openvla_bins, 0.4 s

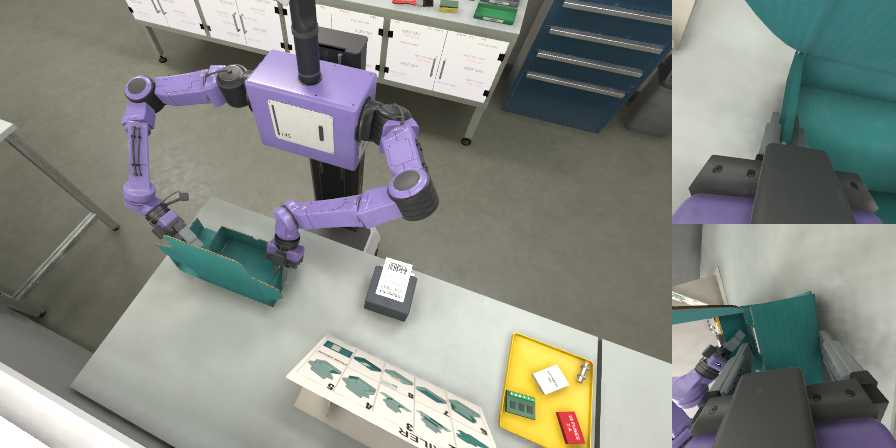R -433 72 1022, 62 74 26, -58 21 79, 94. L -159 165 985, -18 88 44, -93 -30 20, 13. Base. Camera 958, -2 -51 -86

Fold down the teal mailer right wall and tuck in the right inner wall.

139 119 107 124 129 134 255 128 128 128 128 128 128 10 128 128 128
